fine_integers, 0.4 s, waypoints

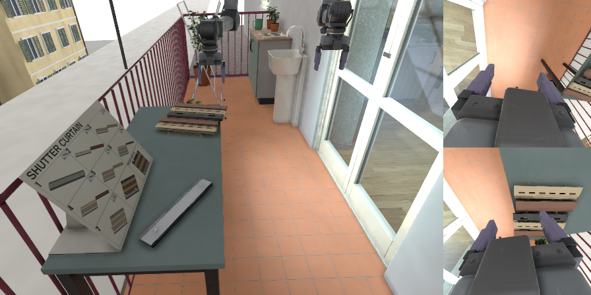R 490 -363 270, 0 0 -100, 0 -100 0, 94. L 520 137 324, 0 0 -100, 0 -100 0, 94. Base. Camera 1619 -298 639, -84 -2 -54, -1 100 -3
48971,-36302,26986,-31408,-2,-7,9400,51992,13746,32379,-31411,-2,-2,9400,0,0,0

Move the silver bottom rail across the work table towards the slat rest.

48929,-36439,27010,-31413,-2,-3,9400,51951,13611,32347,-31416,0,1,9400,1474,140,-8
